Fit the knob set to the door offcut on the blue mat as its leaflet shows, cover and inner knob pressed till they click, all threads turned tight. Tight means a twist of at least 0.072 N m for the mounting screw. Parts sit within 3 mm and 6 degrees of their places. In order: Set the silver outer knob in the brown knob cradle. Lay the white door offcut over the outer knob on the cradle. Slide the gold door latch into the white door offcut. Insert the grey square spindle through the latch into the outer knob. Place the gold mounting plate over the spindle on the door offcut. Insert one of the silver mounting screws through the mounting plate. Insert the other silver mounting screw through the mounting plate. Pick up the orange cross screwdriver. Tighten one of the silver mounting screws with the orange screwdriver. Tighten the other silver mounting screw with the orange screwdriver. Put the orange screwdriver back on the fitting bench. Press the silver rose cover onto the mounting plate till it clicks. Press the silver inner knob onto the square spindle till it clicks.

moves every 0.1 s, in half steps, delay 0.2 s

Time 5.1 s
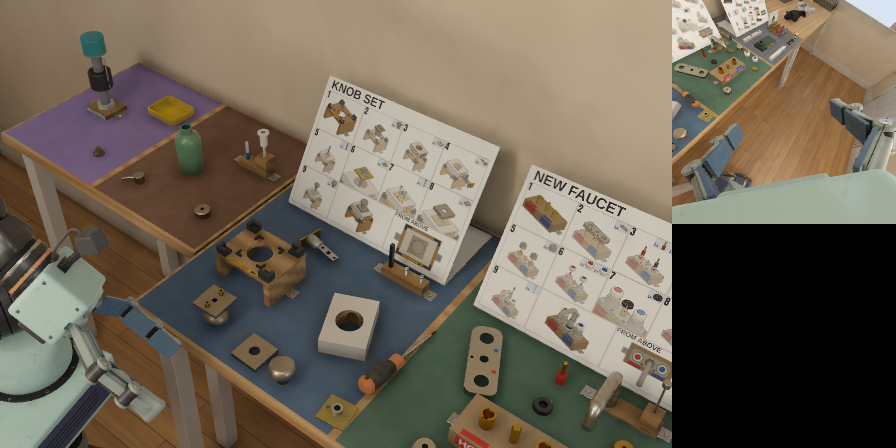C541 R456677388573564476509457410138e361626481

hold
B500498500
B500493500
B500486500
B500479500
B500474500
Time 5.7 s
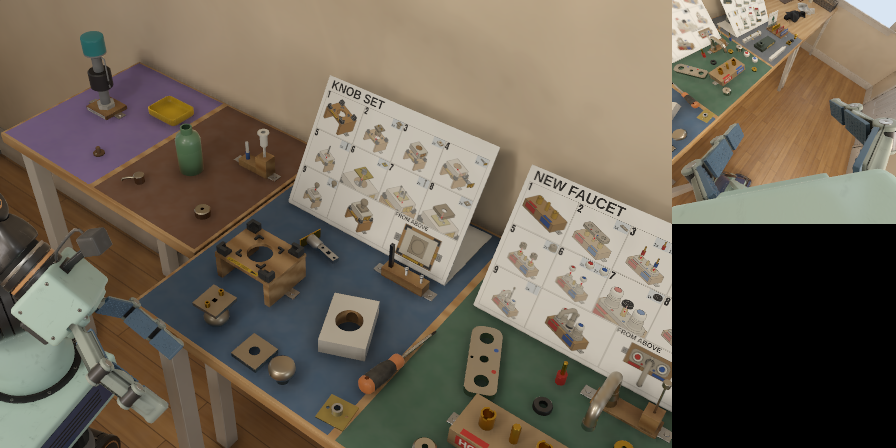C541 R458677387573564476509457410138e362626480

B500470500
B500467500
B500466500
B500467499
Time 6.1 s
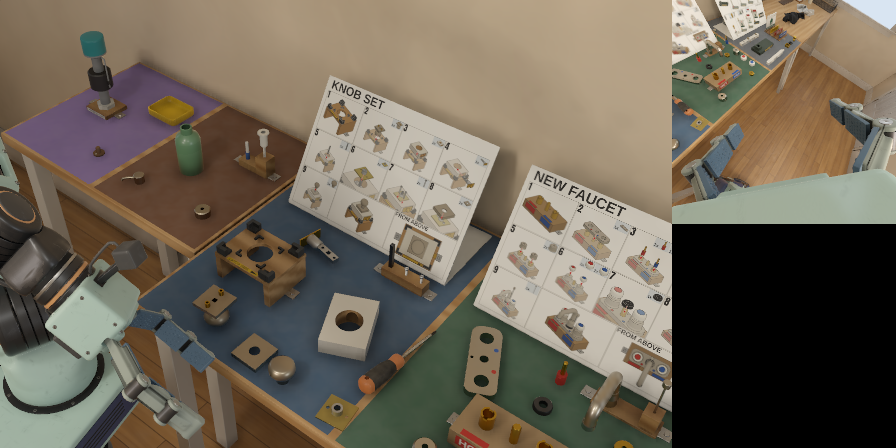C541 R469677382573564476509457410138e372626476

B500470499
B500474500
B500479500
B500485500
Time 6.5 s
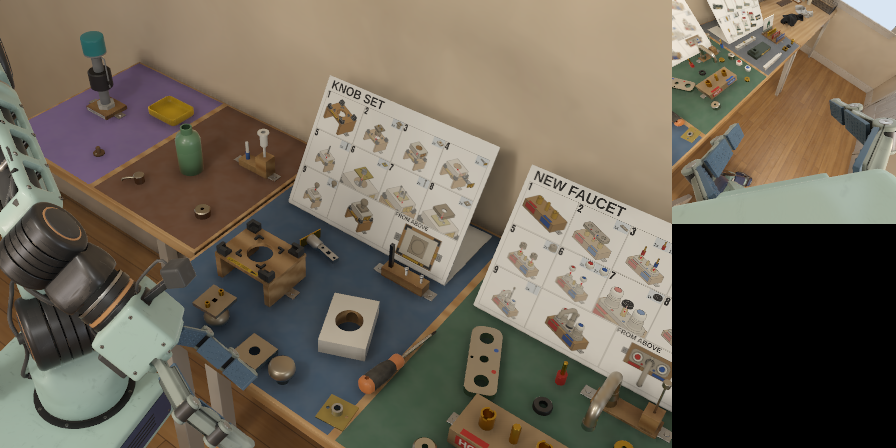C541 R482677376573564476509457410138e386626470

B500492500
hold
hold
hold
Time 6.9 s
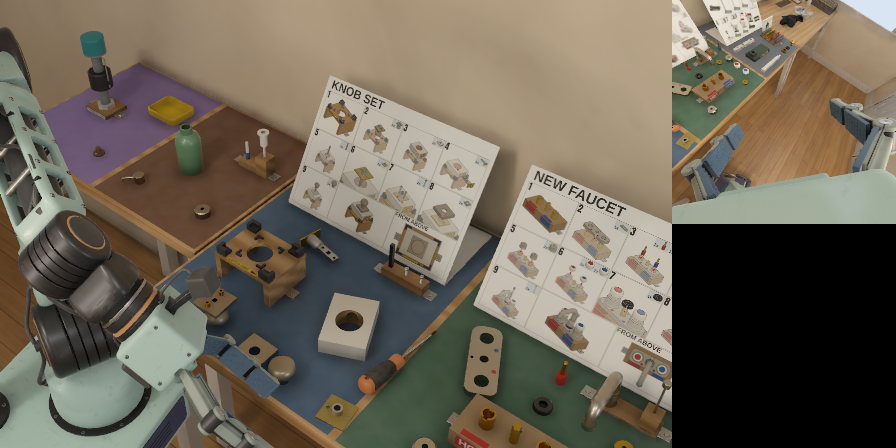C541 R487677374573564476509457410138e392626467

hold
hold
R486516550503476509500
R473530599509452520500
R467534616511446524500
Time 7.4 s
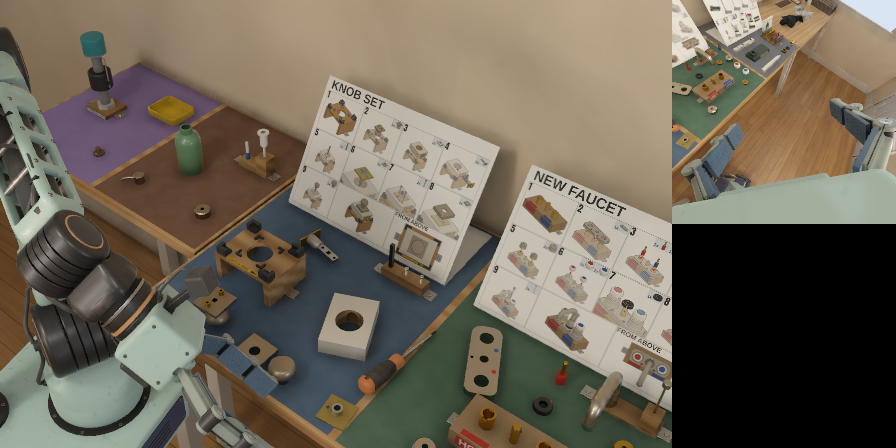C541 R487677374573564476509457410138e392626467

R467536616511444524500e481500488
R467538618511442526500e485496482
R467536616511442526500e486494473
R465538616513442525500e489492468
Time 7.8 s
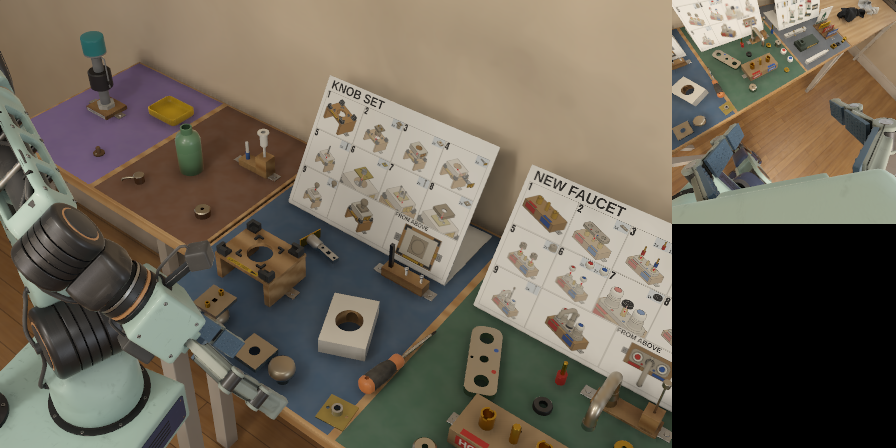C541 R480684397565576507548466419138e386628466

R465538616513444525500e494488466
R465540616511442526500e505484466
R464540615511442526500e519484476
R465542610509444520500e519490489
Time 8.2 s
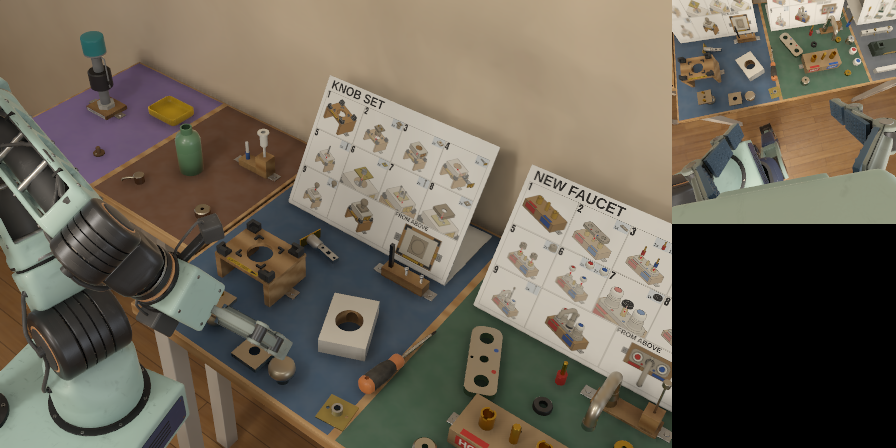C541 R473692422541584535582484445138e383627461

R465542610507444513500e511494496
R465542612504442505500e500498494
R467544611503442501500e495498493
R467546609502442499500e502498493
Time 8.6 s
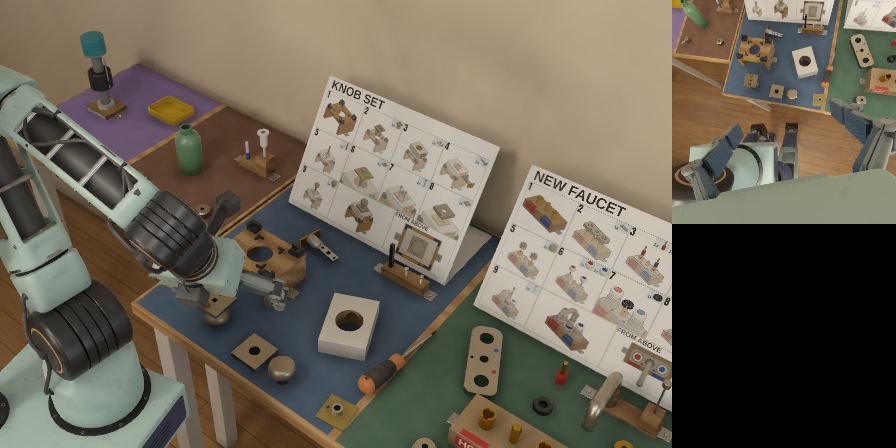C541 R465701447509586550599499484138e385625458

R466546608502442499500e511494494
R467546605500444500500e522492496
R468546607500444500500e534490499
R470548606502444499500e543492514
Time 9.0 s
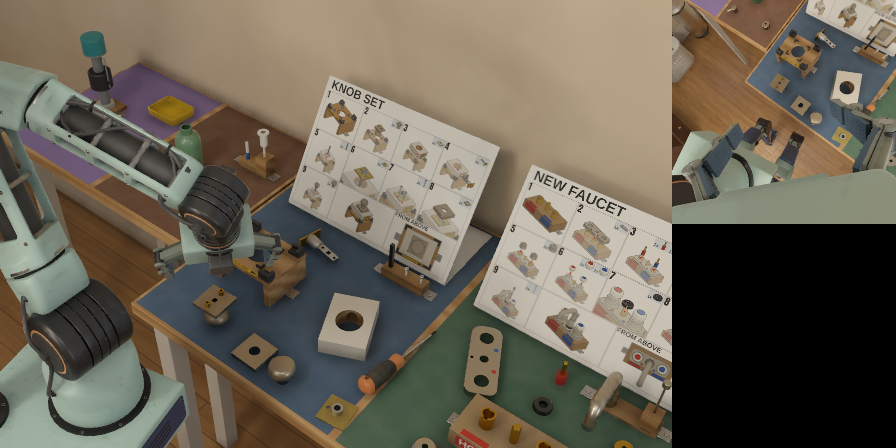C541 R457711471486586549596500528138e386624457

R470548602502446499500e556488508
R474544594502452499500e568480489
R477536580504458499500e561488499
R482530568504464499500e535508539
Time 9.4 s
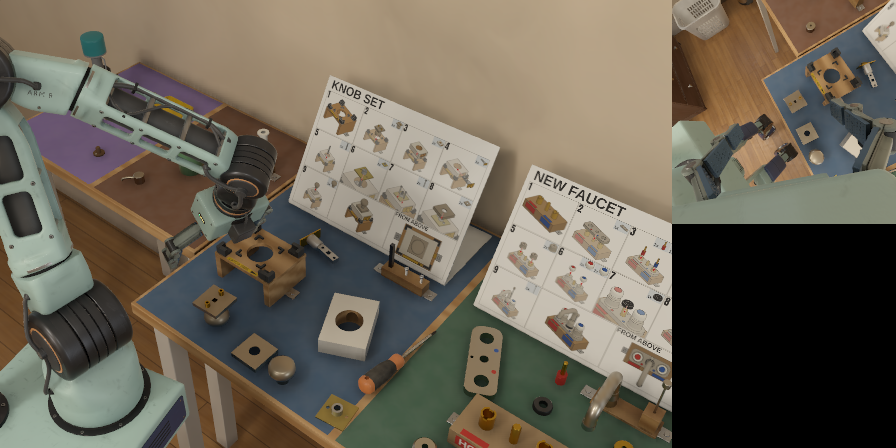C541 R450722494467587537576501565138e396621458

R489518542504480499500e509514537
R496506514e500504511
hold
hold
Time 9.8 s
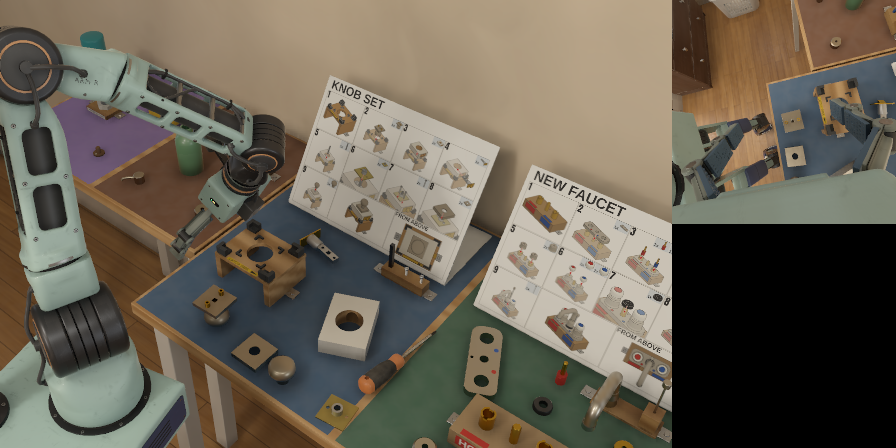C541 R446728508458587528557501582138e404622463

R501550502500502500460
R502600499500502500460
R503620497500502500460
R502612495499502498460
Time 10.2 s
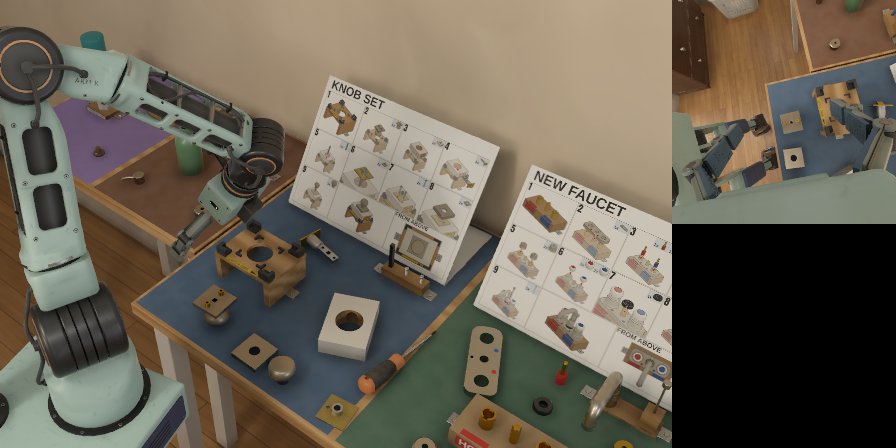C541 R446732508459586529557500582138e406623466

R501594496499502498464
R502570499
R502538499
R499512498
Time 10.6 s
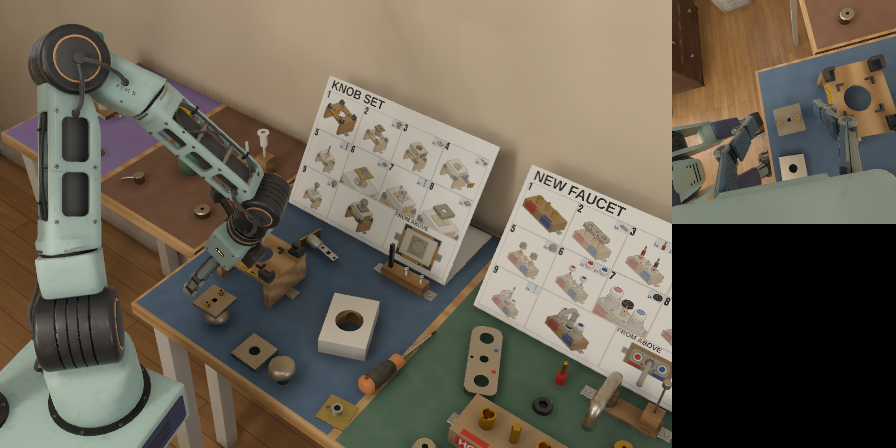C541 R446754508459586529557500582096e413634486

hold
hold
hold
R500500500
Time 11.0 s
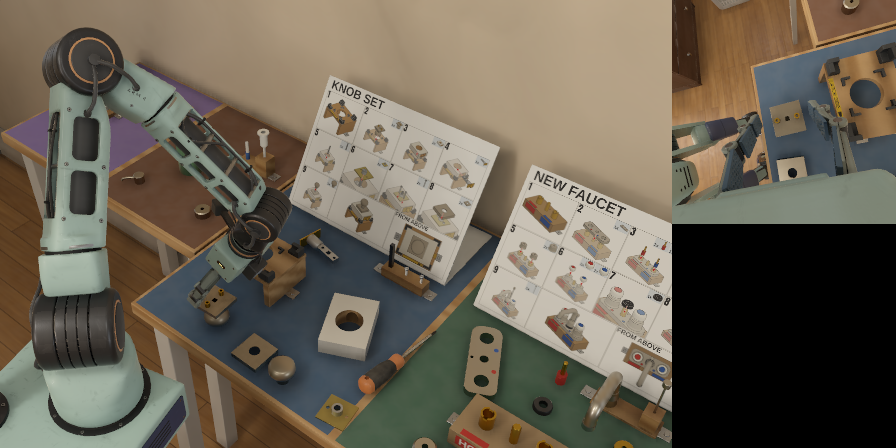C541 R446761508459586529558500582082e414637489

R500506500
R501518502e495528529
R503526501e493538539
R501530502
R500524500
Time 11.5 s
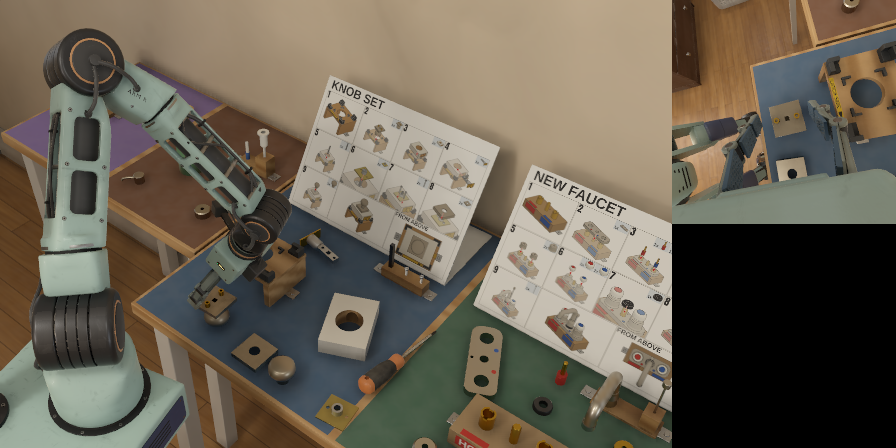C541 R446763508459586529558500582082e414640492

R502516499e500520517
R502508499e495518515
hold
R500500500
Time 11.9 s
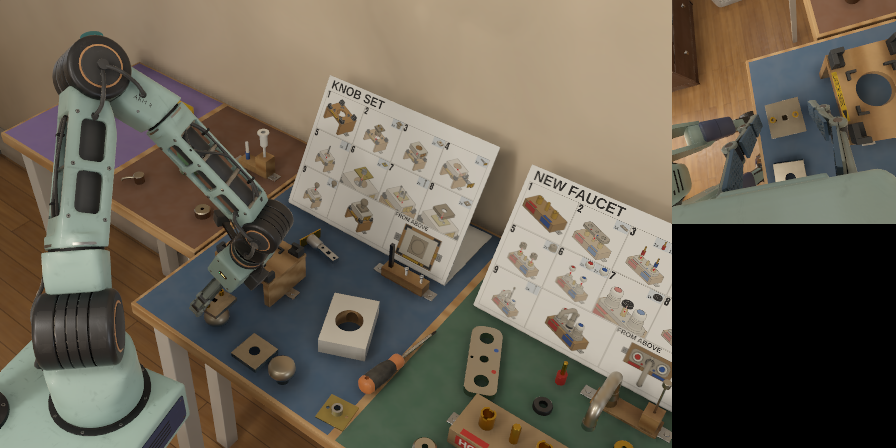C541 R446768508459586529558500582082e414645497

R500500500500500500460
R500500500500500500460
R500500500500500500460
R500500500500500500460
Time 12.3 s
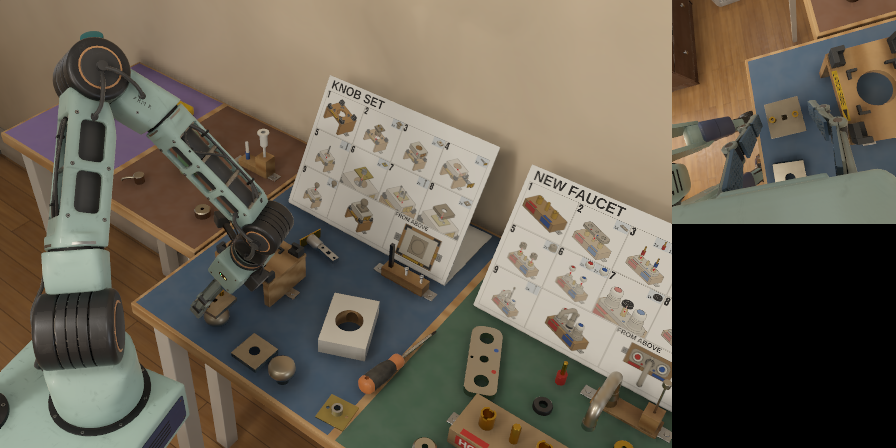C541 R446768508459586529558500582080e413646498

R500500500500500500460
R500500500500500500490
R500500500500500500490
R500500500500500500490
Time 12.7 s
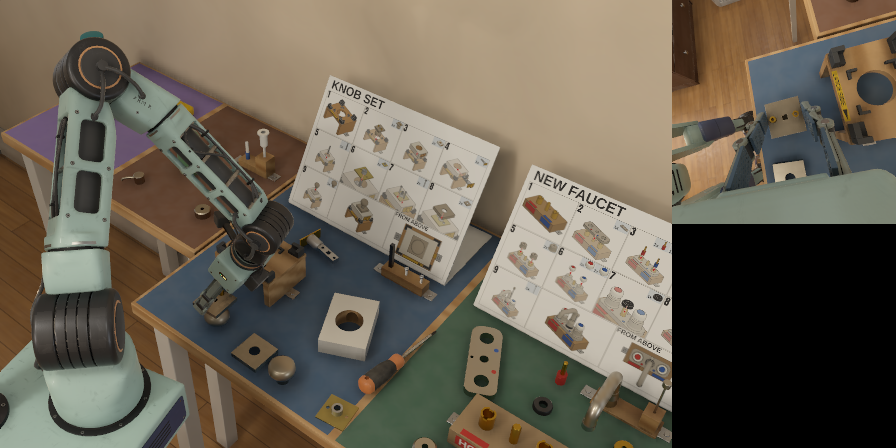C541 R446768508459586529558500582059e413646498

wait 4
R500458500
R501418504
R506410511500508500500
R512426521500520500500
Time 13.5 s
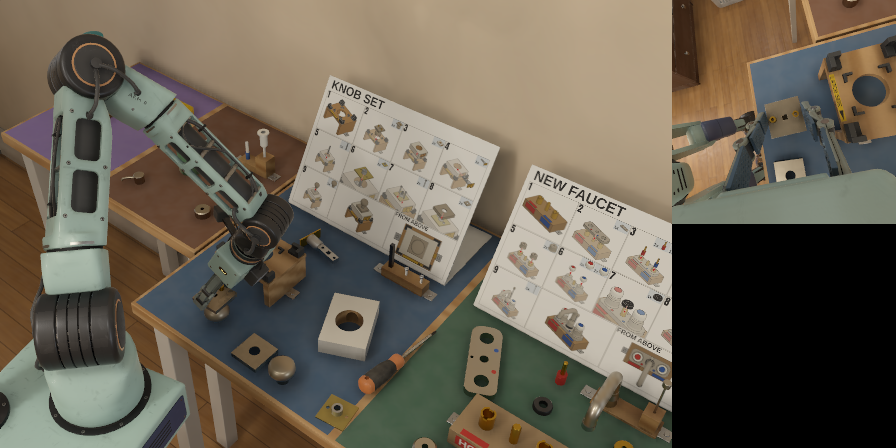C541 R447762508459587529558500582059e412644496

R514450529501538502500
R517472530502554499500
R520486533502560499500
R522490537500562500500
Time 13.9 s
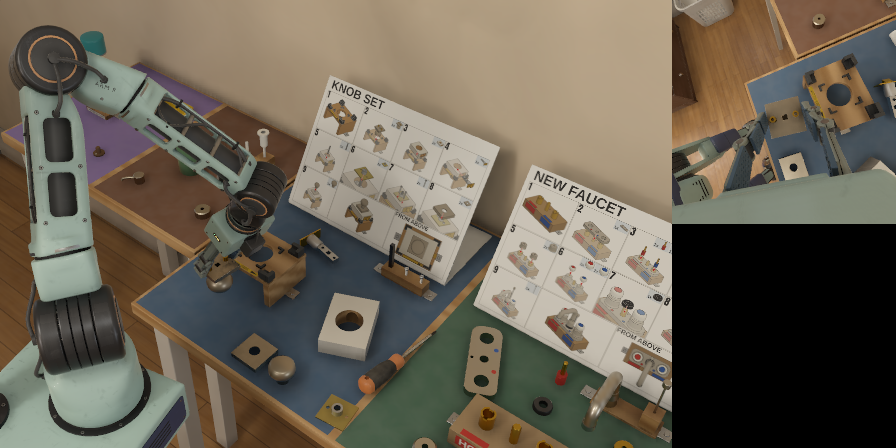C541 R449748513466587537574500567059e404634485

R525494540500562500500
R525498540499562498500
R526498537499562498500
R526498537499562498500
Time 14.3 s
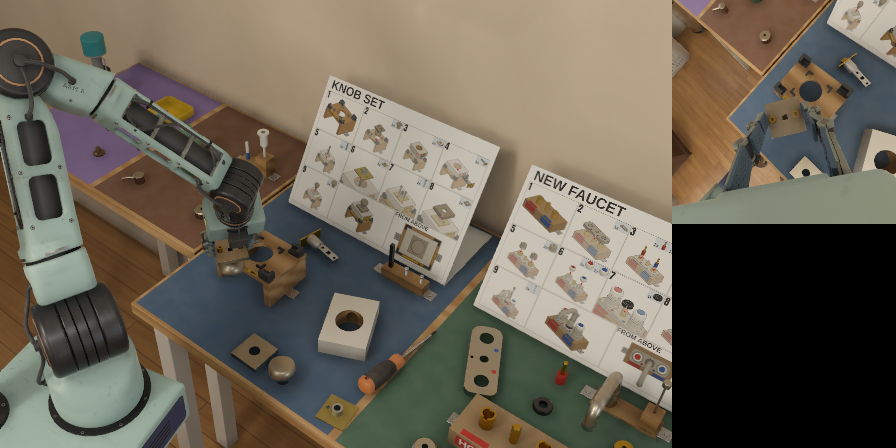C541 R454746522487586549596500526059e394633481

R526500537502562499500
R524502538502562499500
R523504534499562498500
R521508531499560498500
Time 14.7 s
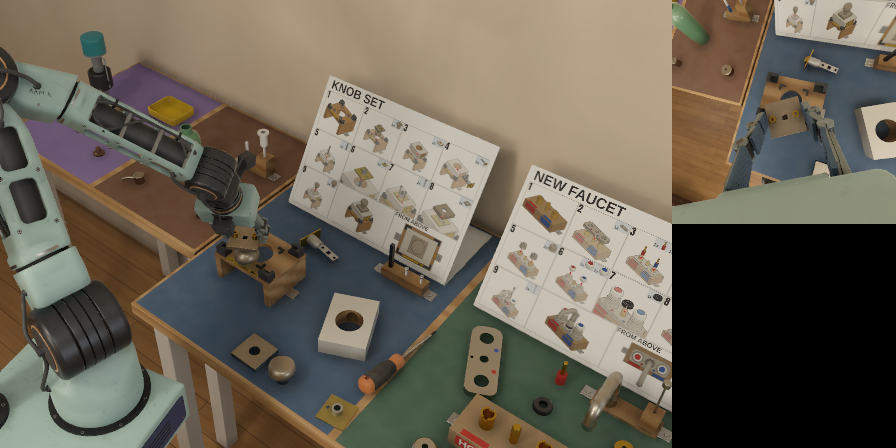C541 R459747530510586549598500479059e381638480

R518518527501548497500
R517524524502534499500
R509518514500518500500
hold
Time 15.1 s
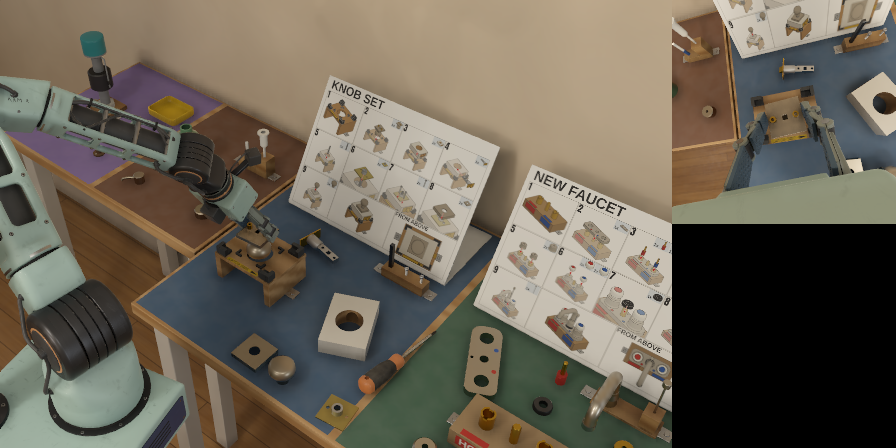C541 R463750537529586541582500443059e370647482

hold
hold
hold
R500498500
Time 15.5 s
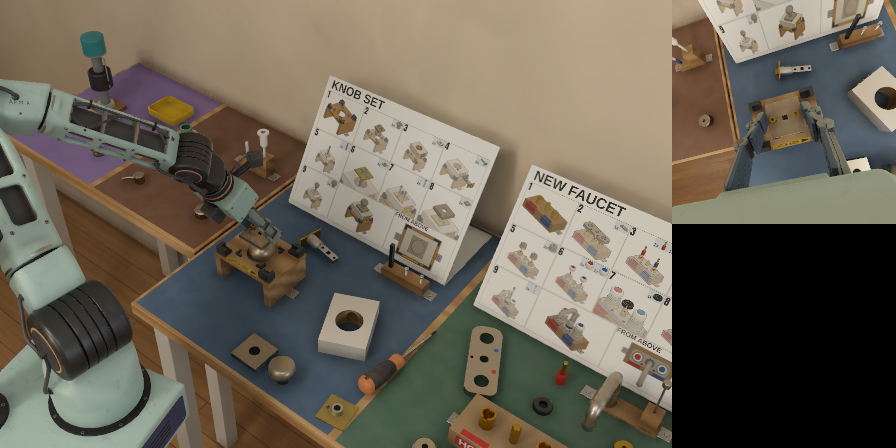C541 R464751538531586540579500439059e369650485

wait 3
R496510501503500501500e498508507
R493520505505498502500
R495528504
R496532501
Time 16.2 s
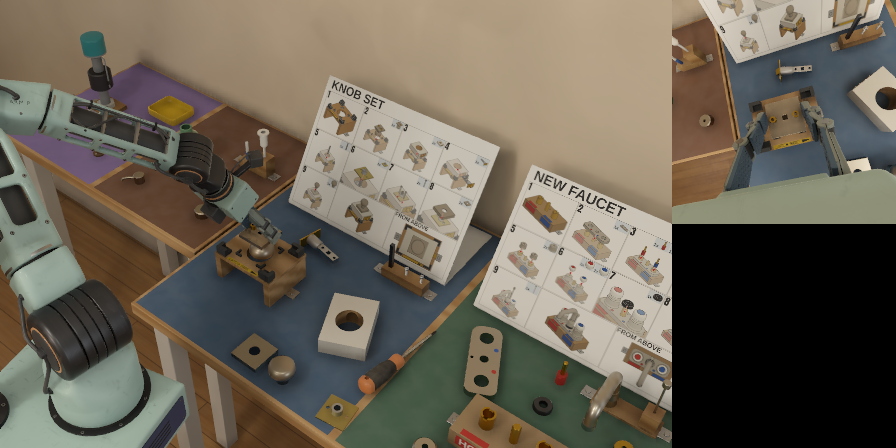C541 R464752538530586540579501439059e369651485

R498532501
R499530498
R499518498
hold
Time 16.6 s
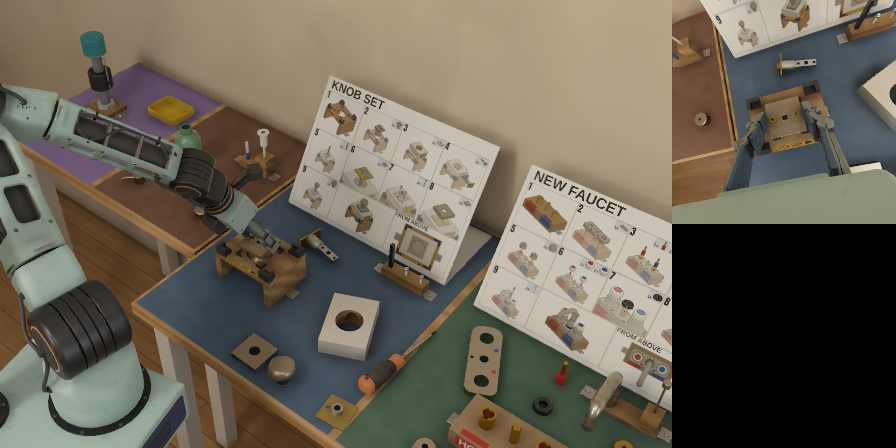C541 R463759539530586542580502439059e369655489

hold
hold
hold
R500502500
R500504500
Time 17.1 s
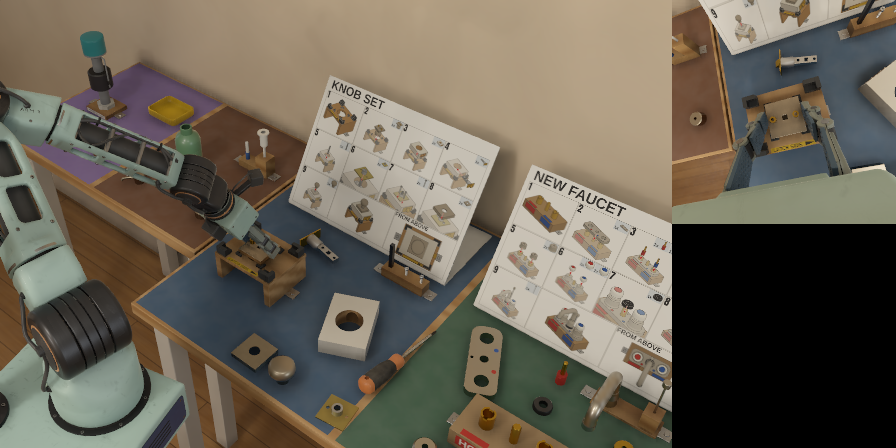C541 R463761539529586542580502440059e370656490

R500506500
R500508500
R500508500
R500506500
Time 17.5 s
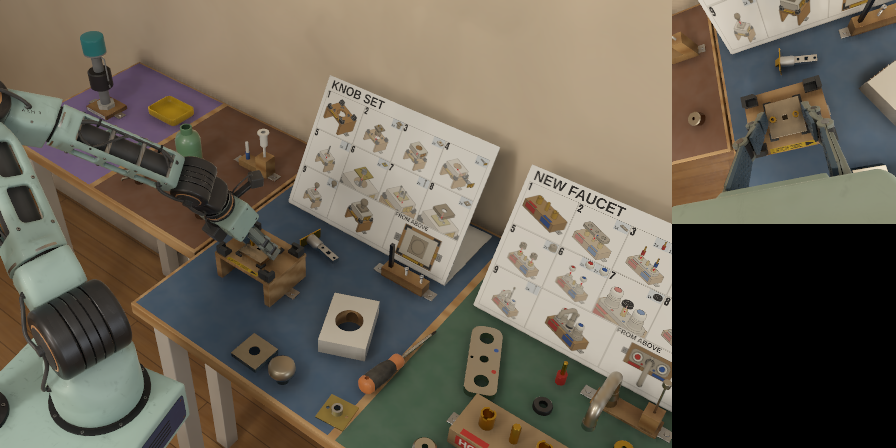C541 R463763539529586542580502440059e370657491

R500506500
R500500500
hold
hold
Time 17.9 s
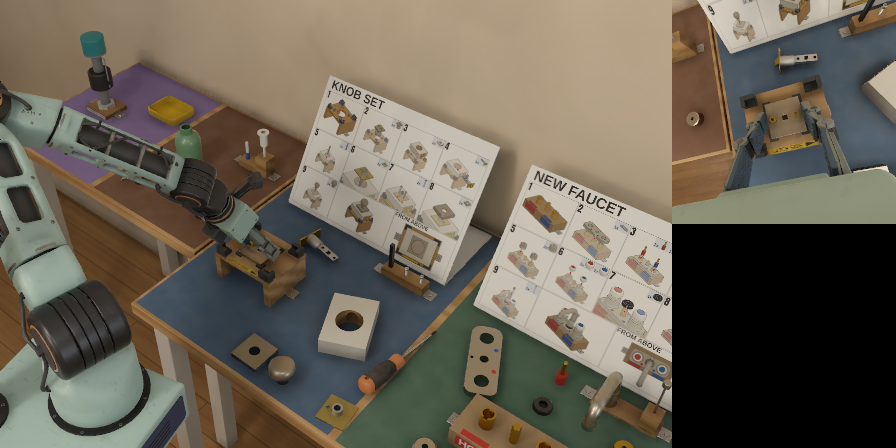C541 R463763539530586542580502440059e369658492

hold
hold
hold
R500500500500500500515
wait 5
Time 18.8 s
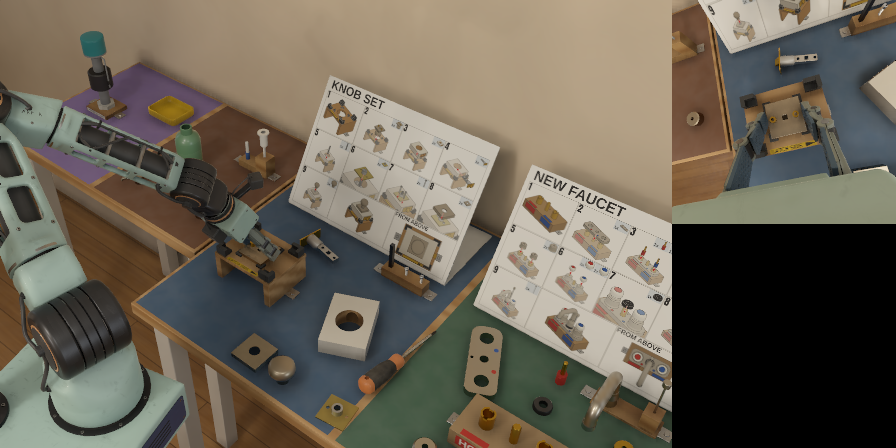C541 R463763539530586542580502440059e369658492

hold
hold
hold
hold
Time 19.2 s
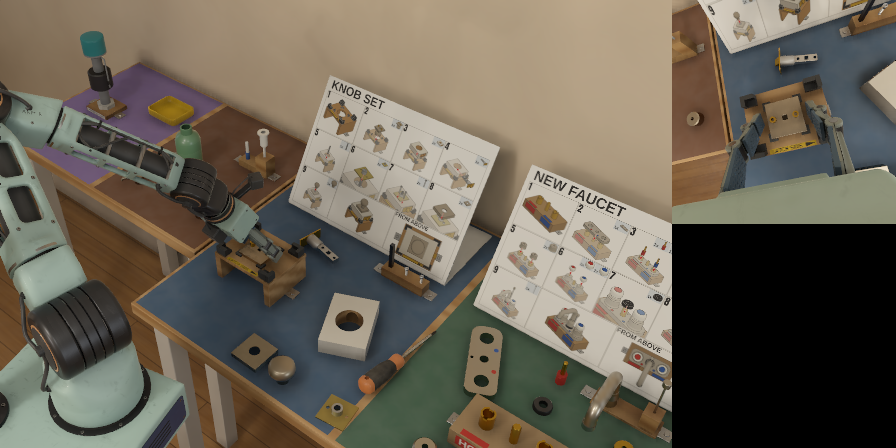C541 R463763539530586542580502440074e369658492

R505476496498500501500
R515454488494496502500
R543466466486488507500
R574490444476480511500
R590502432473476514500
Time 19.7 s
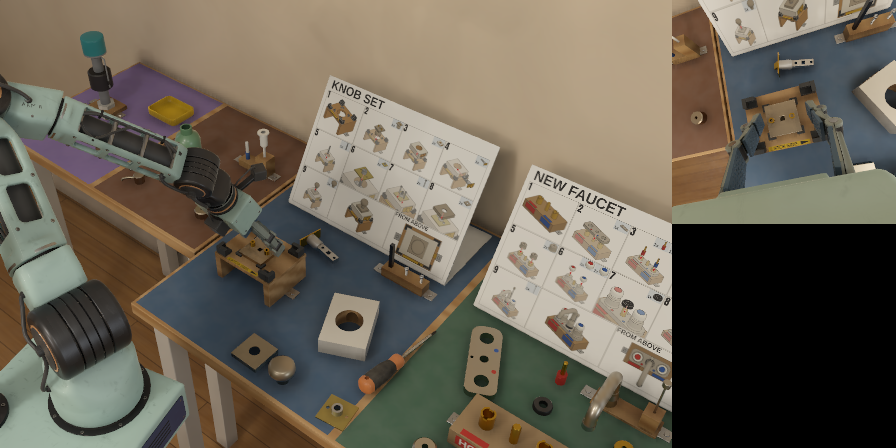C541 R465757537528587540581501442074e371653489

R589506428471476514540
R587510427471478514540
R585516429473478514540
R586522431472478512500
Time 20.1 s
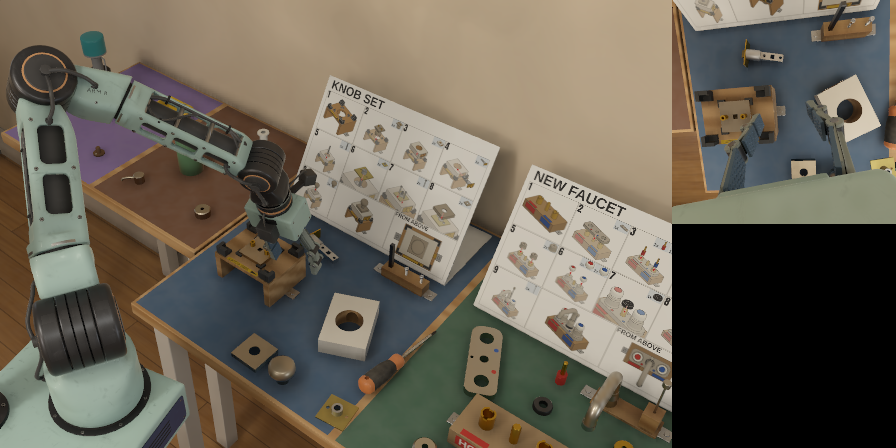C541 R485758522514596524590498457080e394651499

R583528435474478511500
R567536444478482510500
R549540459485488505500
R524526479492494503500
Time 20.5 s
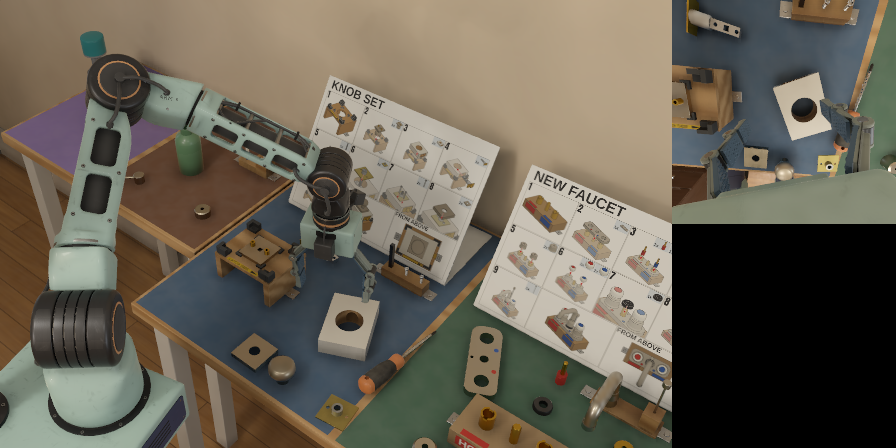C541 R504763508502600505596499473116e419659507

R506508494
hold
hold
hold
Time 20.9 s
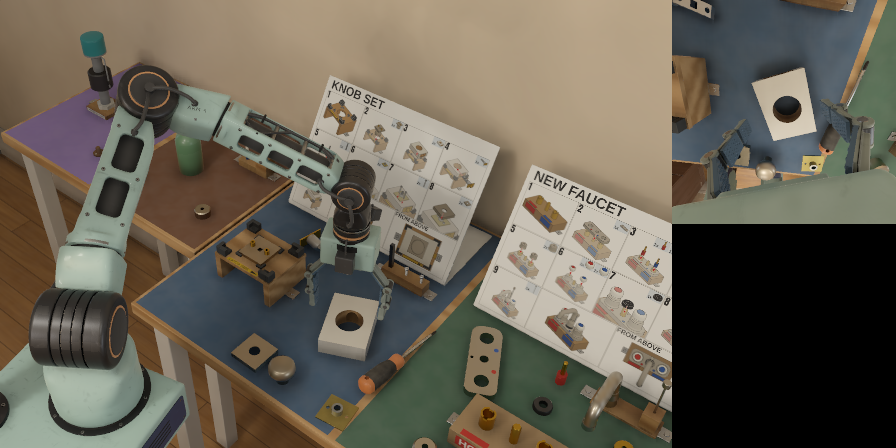C541 R508768503499600500597501477116e428665509

R504512499
R508526497501500497500
R507534495
R503534497
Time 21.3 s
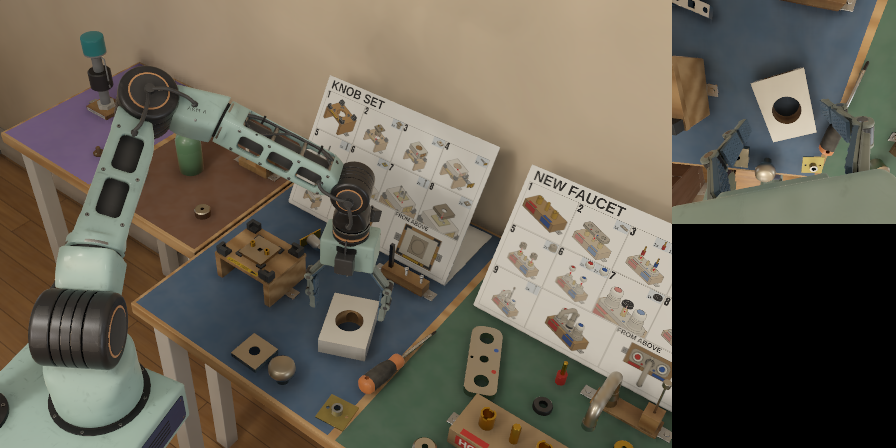C541 R509770503500600500597500477116e428665510

R501534497
R500532500
R500524500
R500514500
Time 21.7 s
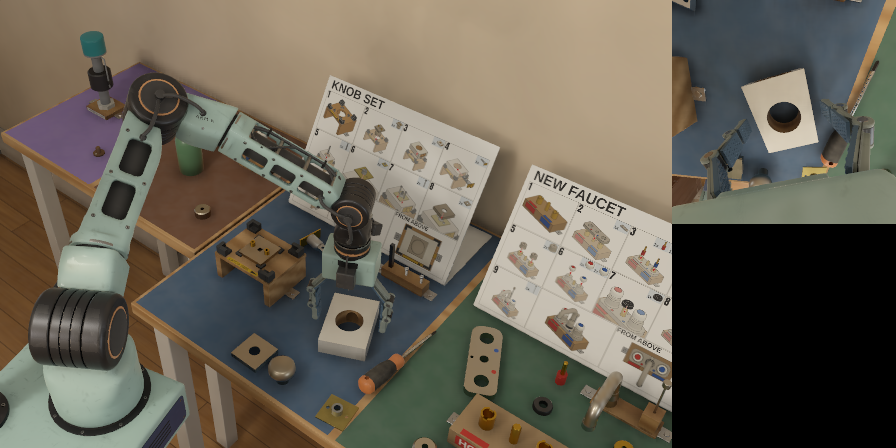C541 R510777503500600500597500477116e431669511

hold
hold
R500500500500500500460
R500500500500500500460
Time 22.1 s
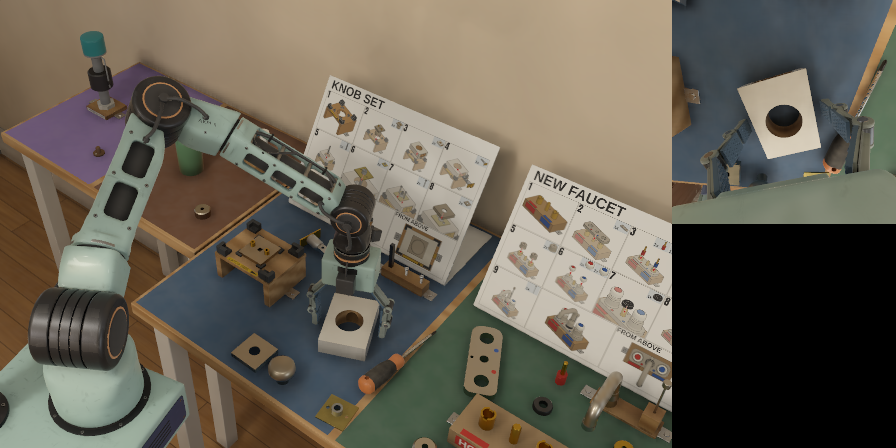C541 R510780503501600500597499477116e431671511

R500500500500500500460
R500500500500500500460
R500500500500500500460
R500500500500500500490
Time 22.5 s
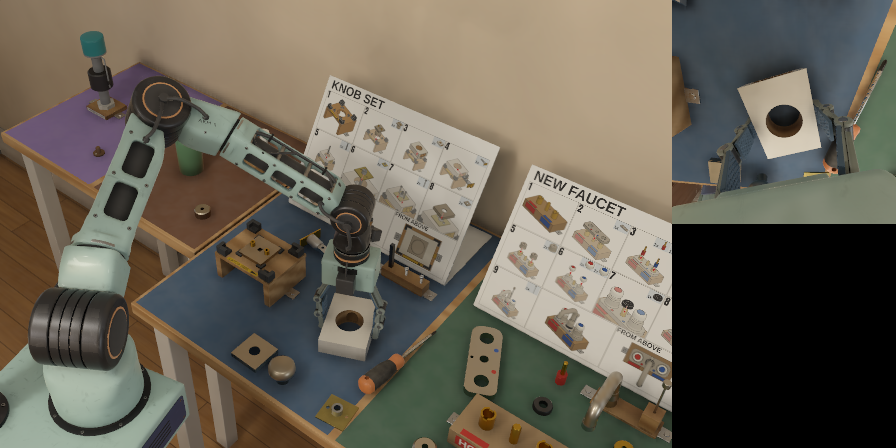C541 R510780503501600500597499477090e431671511

R500500500500500500490
R500500500500500500490
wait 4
R501458502
R497416503500498500500
R488408508500488500500
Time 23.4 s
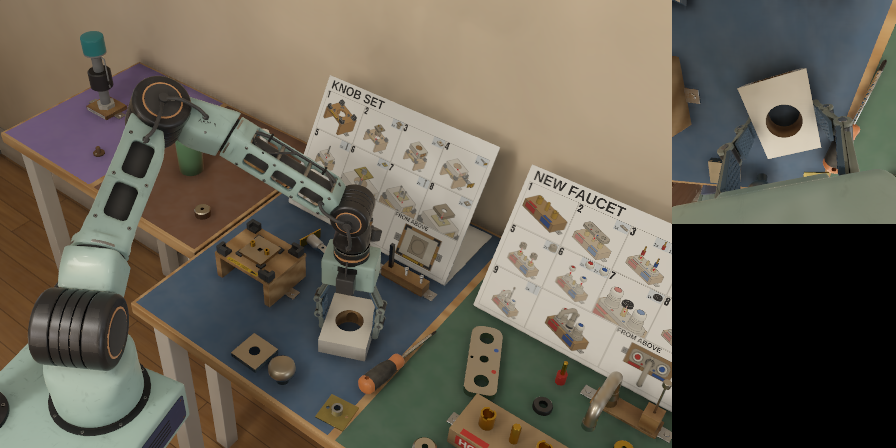C541 R510780503501600500597499477089e431671511

R481426517501470502500
R478452521501446502500
R479472518500424500500
R477484519500416500500
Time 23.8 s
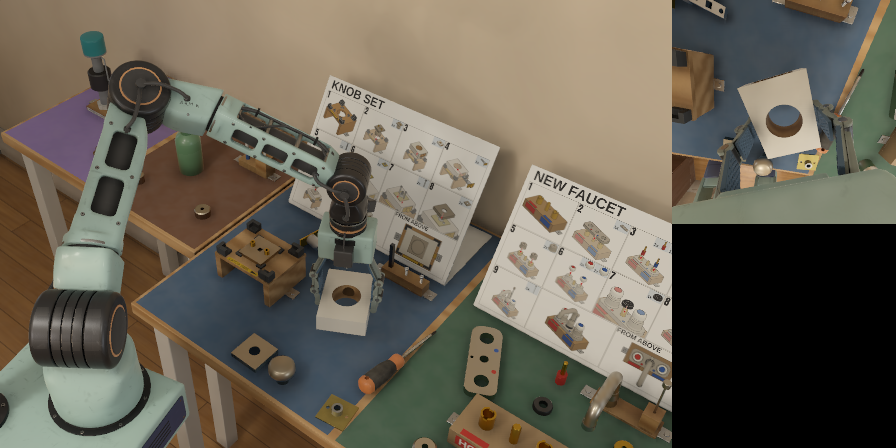C541 R508764504501600501599499484089e425661508

R472486523499414503500
R471488525499416503500
R470490528500416500500
R469490526501414502500
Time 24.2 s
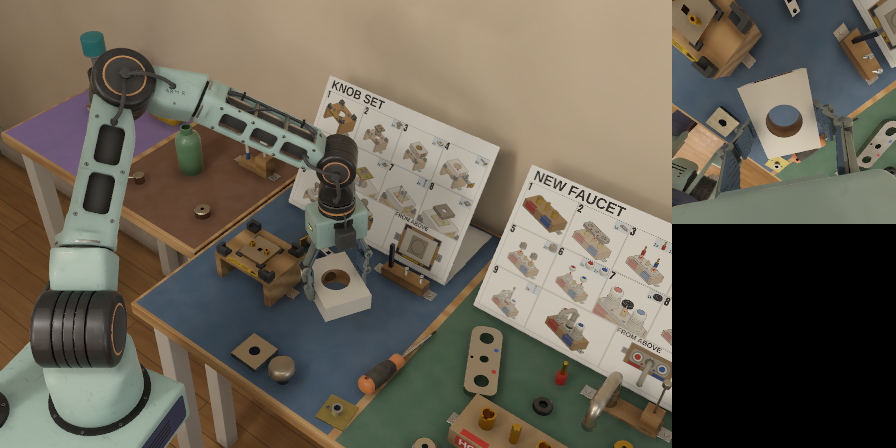C541 R502758509500600500588500548089e421653503

R467490527501414502500e491466474
R469492526501414502500e492466471
R469492526500414500500e493470475
R469492526500414500500e483484487
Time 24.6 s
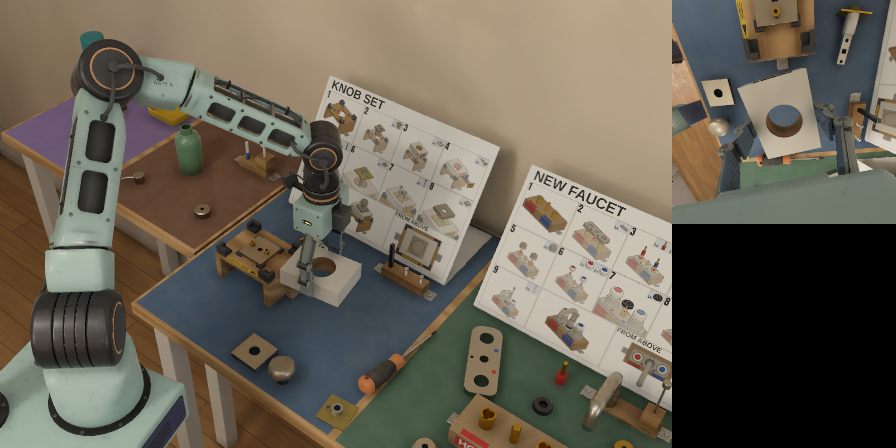C541 R495756515500600500540500592089e418647498

R469494526501414502500e480492492
R469496526501416502500e480498497
R469494526503414501500e481494494
R467496527503414501500e480496497
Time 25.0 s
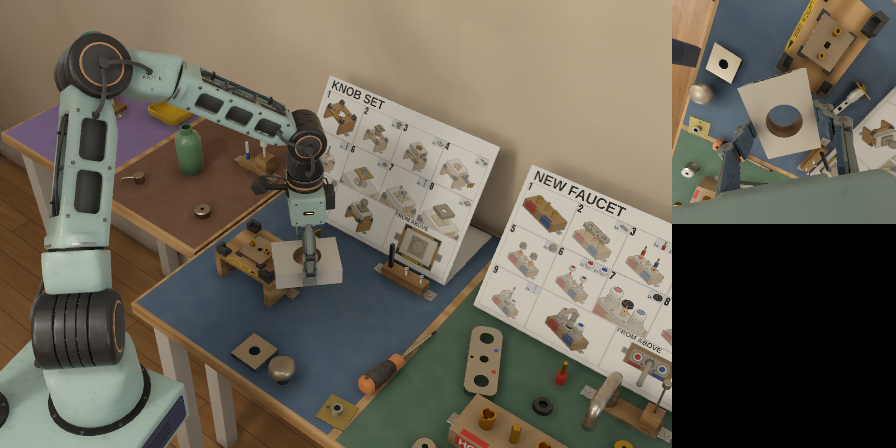C541 R488755520500600500476500597089e415643495

R469498526500414500500e483494495
R469500526500414500500e482498498
R470498528503414501500e485496495
R469498526503414501500e484500497
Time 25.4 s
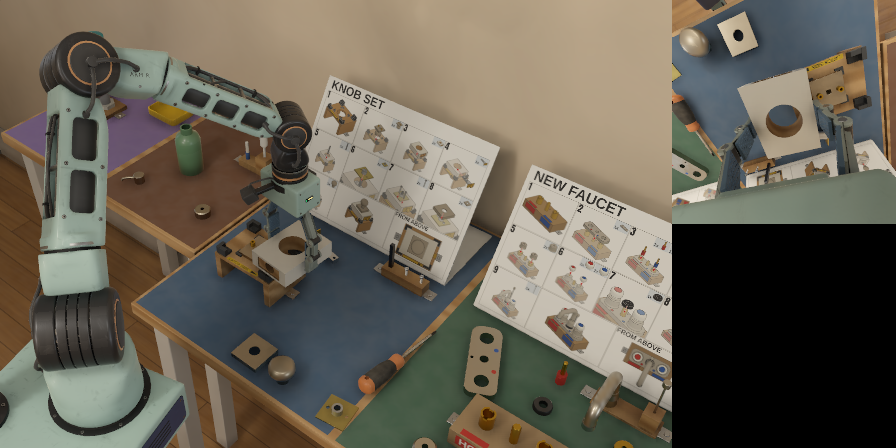C541 R481754526500600500421500562089e411642494

R469500526502414499500e486498496
R469500526502414499500e485500499
R471500525500414500500e485502501
R474500522500414500500e486506503
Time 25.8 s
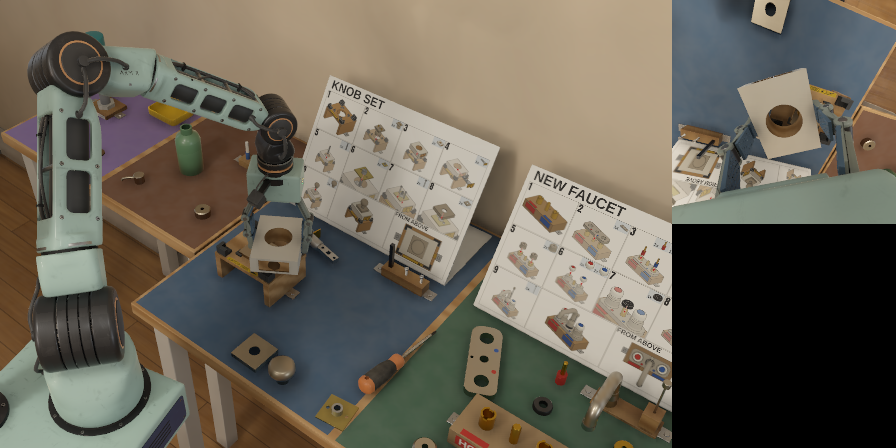C541 R473754532500600501400500500089e407641493

R476502521503416501500e493502498
R475504519503430501500e490504501
R475506519500446500500e487508507
R482506515500470500500e491506505
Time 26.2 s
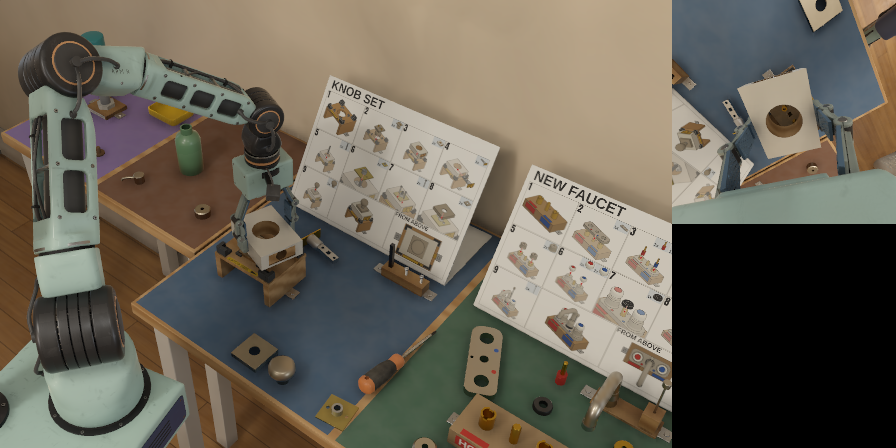C541 R467754537499600501421500439089e405642493

hold
hold
R500498500500500500500
R500498500
